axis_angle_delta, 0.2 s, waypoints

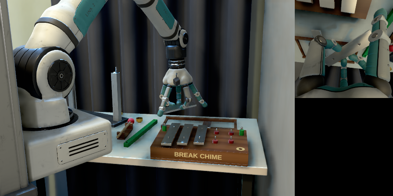R 653 134 86, 2 -4 -100, 24 97 -3, 27, tips 0 -23 133, 100 -32 140, 12 17 132, -12 17 131, -95 -31 143. Base. Camera -286 -704 448, 66 71 -25, 73 -69 -2

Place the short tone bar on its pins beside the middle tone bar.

position: -1.4 -4.8 0.2; rotation: 0.01 0.08 1.00 13.0; gripper: 1.2; thumb: 0.0 1.1 -0.9; index: 0.0 0.0 0.0; middle: 0.0 -0.5 -0.2; ring: 0.0 -0.4 -0.2; little: -0.6 -0.2 -0.3
base: 0.0 0.0 0.0
